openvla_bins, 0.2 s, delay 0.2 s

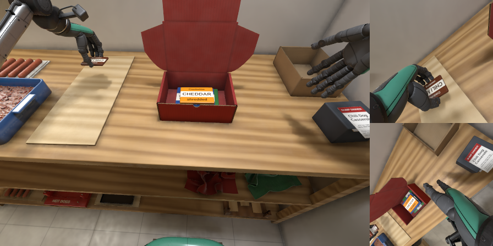R 265 -146 361, -90 9 43, 44 33 84, 49, tips 69 88 87, 34 146 93, 6 157 97, -23 148 94, -49 123 83. L -326 -233 597, 3 65 76, -13 76 -64, 50, tips 15 -14 124, 21 -79 125, 4 -80 126, -13 -79 122, -28 -77 109. Base. Head 3 43. Camera 1288, -1 -64 -77

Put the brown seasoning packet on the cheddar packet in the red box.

128 128 128 128 128 128 129 128 128 128 128 128 128 128 128 128 128 128 128 128 128 128 158 140 117 128 127 127 94 128 128 128 128 128 128 128 128 128 128 128 128 128 128 128 128 128 128 128 128
